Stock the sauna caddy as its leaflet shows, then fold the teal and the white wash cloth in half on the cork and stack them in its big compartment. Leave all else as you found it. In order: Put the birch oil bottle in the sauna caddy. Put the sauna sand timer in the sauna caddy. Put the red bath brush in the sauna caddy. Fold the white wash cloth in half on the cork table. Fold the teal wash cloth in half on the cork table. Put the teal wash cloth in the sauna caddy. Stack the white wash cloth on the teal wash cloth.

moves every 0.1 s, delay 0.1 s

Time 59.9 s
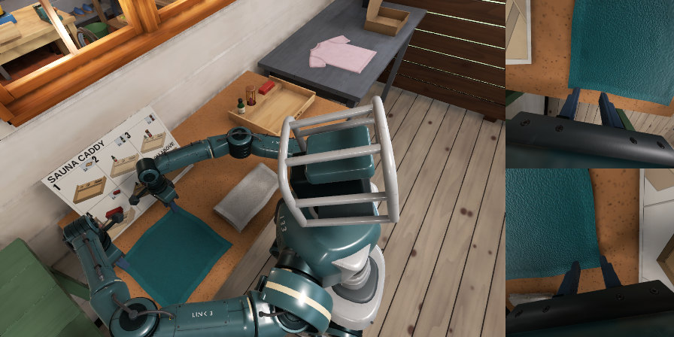C552 R413711375506600496420507560036e480658401 L383707323506600496580493440035e431645270

B502510497
B501506499
hold
hold
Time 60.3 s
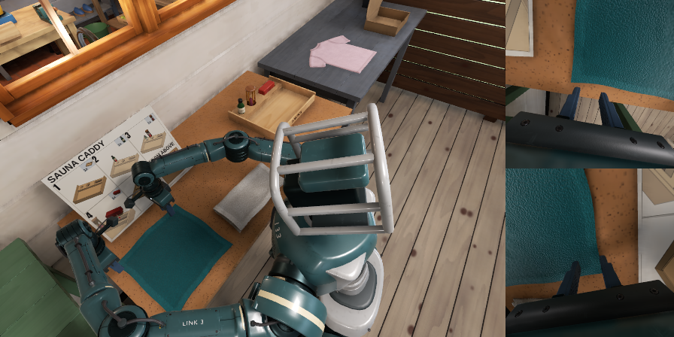C552 R411711372505600496421507560036e479658399 L381707321506600496579493440035e429645268

hold
hold
R499500499 L497503501
R498500498 L493506503
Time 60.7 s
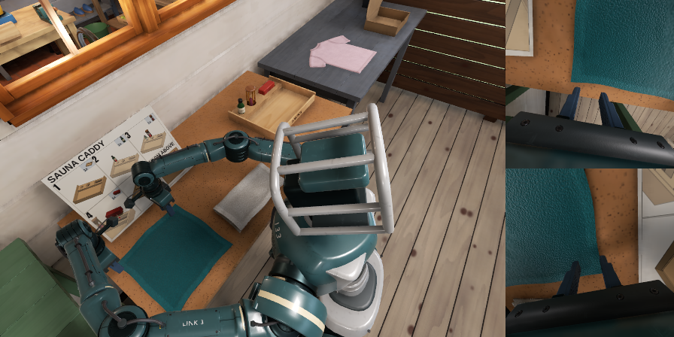C552 R411711372505600496421507560036e479658399 L381707321506600496580493440035e429646269

L487510505
L484513505
L486512505
L490507504
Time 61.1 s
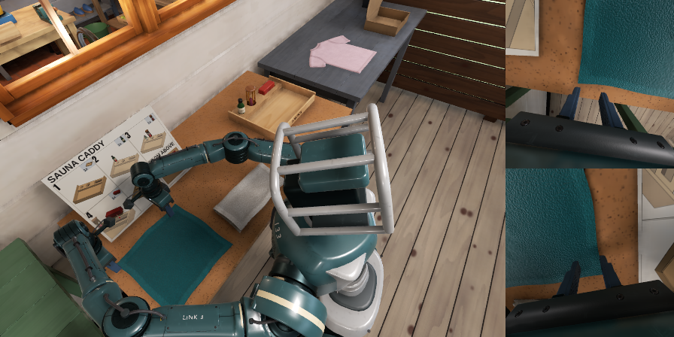C552 R410711372505600496421507560036e479658398 L376712323506600496580493440035e428650276

L495503502
hold
hold
hold
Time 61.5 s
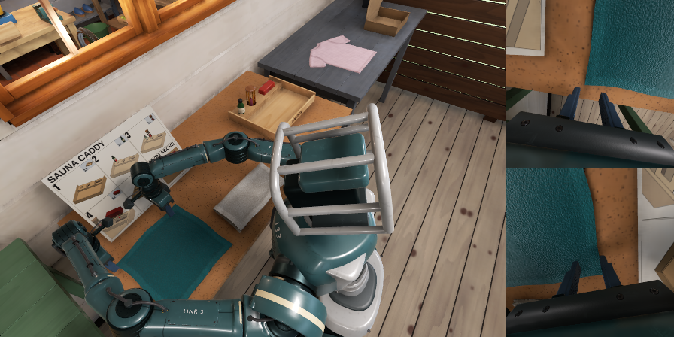C552 R410711372505600496421507560036e479658398 L374713324506600496579493440035e428651277

hold
R502500507500499500500 L502500505500499500500
R503500515500498500500 L505500510500498500500
R503500518500498500500 L507500514500498500500
R503500516500498500500 L506500513500498500500
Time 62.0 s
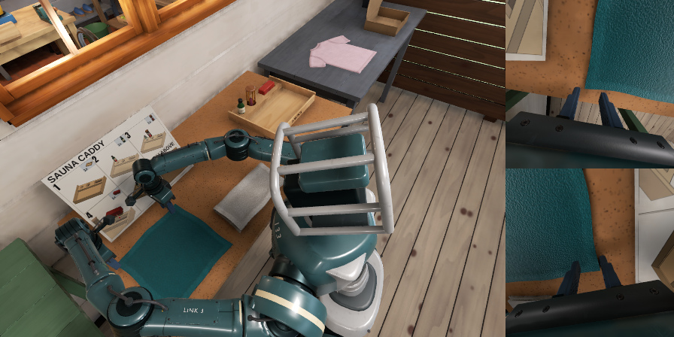C552 R411711377505600496419507559036e480658402 L376713327506600496581493442035e428651279

R502500510 L503500507
L501500502
hold
hold
hold
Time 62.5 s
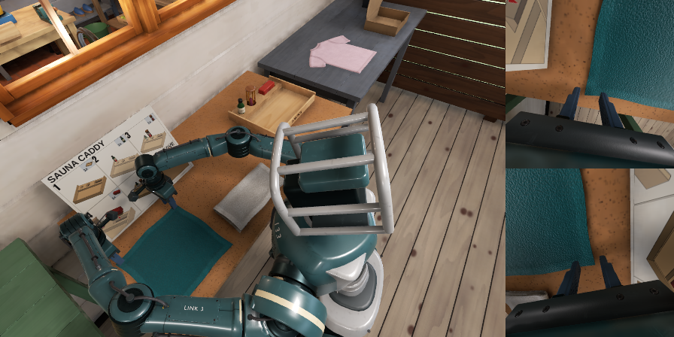C552 R412711380506600496419507558036e480658404 L376713329506600496581493442035e428651280

R500505500 L500505500
R501510500 L500510500
R501514500 L501514501
R500514500 L501514501
R500512500 L500512500e500502501
